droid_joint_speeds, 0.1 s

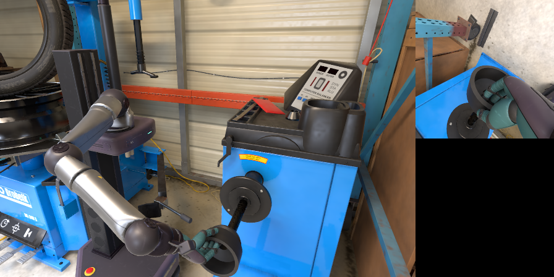R joints 73 104 81 57 139 -67 -118, 597 -236 781, 30 95 -4, 32 -14 -93, 2, tips 16 38 124, 22 58 125, 4 52 124, -12 57 121, -26 66 109. Torso joints 653. Camera 786 -745 1304, -36 85 -38, 92 38 0

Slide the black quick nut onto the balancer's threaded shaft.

[0.02, -0.02, 0.02, 0.04, -0.02, 0.00, 0.03, 1.00, 0.000, 0.000, 0.000, 0.000, 0.000, 0.000, 0.000, 0.000, 0.000, 0.000, 0.000, 0.000, 0.000, 0.000, 0.000, -0.078]
